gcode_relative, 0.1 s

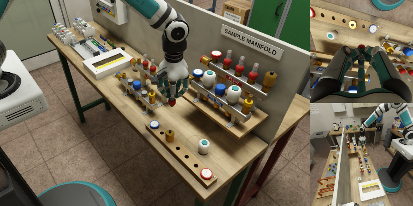R 543 -259 205, 0 0 -100, 66 75 0, 11, tips 0 -13 146, 13 -4 146, 8 11 146, -8 11 146, -13 -4 145. Base. Camera 93 -744 768, 45 59 -68, 78 -62 -2

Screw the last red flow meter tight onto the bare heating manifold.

G91 G1 X10.5 Y18.6 Z5.4 A-0.3 B0.1 C4.1 S0.0
